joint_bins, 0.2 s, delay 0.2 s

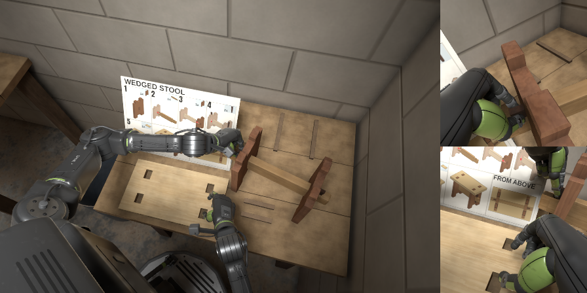R joints 16 22 -49 120 26 -58 41, 358 65 94, -10 50 -86, 89 43 15, 23, tips 15 20 124, 15 74 125, 6 43 74, -10 40 66, -22 39 60. L joints 50 37 -60 104 28 -66 81, 558 101 141, 14 -38 -91, -97 -22 -6, 0, tips 16 -36 124, 16 -55 125, 6 -45 63, -10 -43 56, -22 -42 51. Torso joints 475. Base. Camera 203 -159 1036, 33 32 -89, 67 -74 -2

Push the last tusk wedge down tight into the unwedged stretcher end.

128 128 128 128 128 128 128 63 128 128 128 128 128 128 128 128 128 128 128 128 128 128 128 127 128 128 127 128 129 128 0 128 128 128 128 128 128 128 128 128 128 128 128 128 128 128 128 128 128 128
